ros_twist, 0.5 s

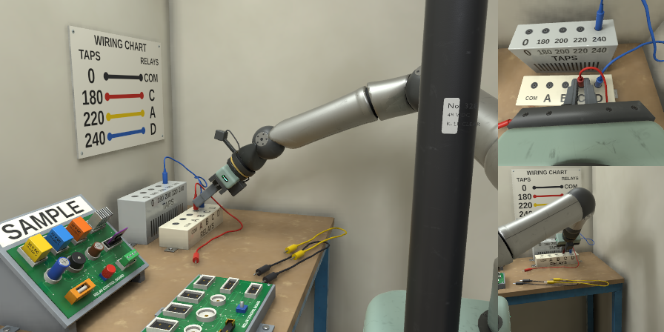R 425 630 73, -5 76 -65, 100 7 1, 11. Base. Camera -525 201 343, 94 30 -18, 30 -95 0

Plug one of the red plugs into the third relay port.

twist: {linear: {x: 0.002, y: 0.001, z: -0.007}, angular: {x: 0.00, y: 0.00, z: 0.00}}
gripper: {position: 0.000}
cmd_vel: {linear: {x: 0.000, y: 0.000}, angular: {z: 0.000}}
